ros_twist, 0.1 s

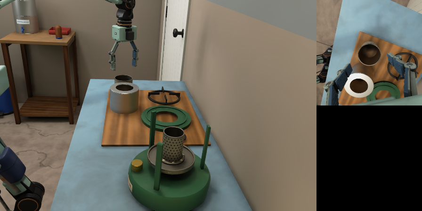R 501 455 163, 0 -1 -100, 82 58 -1, 109. Base. Camera 497 -784 568, 13 89 -44, 99 -11 7

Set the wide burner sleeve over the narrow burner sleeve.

twist: {linear: {x: -0.002, y: 0.003, z: -0.054}, angular: {x: 0.00, y: 0.00, z: 0.00}}
gripper: {position: 0.109}
cmd_vel: {linear: {x: 0.000, y: 0.000}, angular: {z: 0.00}}
